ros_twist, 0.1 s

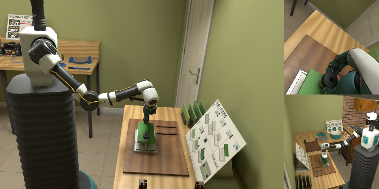R 551 -269 113, -1 0 -100, 34 94 -1, 28, tips 14 24 124, 24 67 126, 6 67 125, -10 41 57, -22 41 51. Base. Camera 174 -1401 816, 26 87 -42, 96 -26 6

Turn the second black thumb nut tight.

twist: {linear: {x: -0.006, y: 0.006, z: 0.008}, angular: {x: -0.02, y: -0.09, z: -2.03}}
gripper: {position: 0.014}
thumb: {thumb_x: 0.000, thumb_y: 0.000, thumb_z: 0.000}
index: {index_x: 0.000, index_y: 0.000, index_z: 0.000}
middle: {middle_x: 0.000, middle_y: 0.000, middle_z: 0.000}
ring: {ring_x: 0.000, ring_y: 0.000, ring_z: 0.000}
little: {little_x: 0.000, little_y: 0.000, little_z: 0.000}
cmd_vel: {linear: {x: 0.000, y: 0.000}, angular: {z: 0.00}}
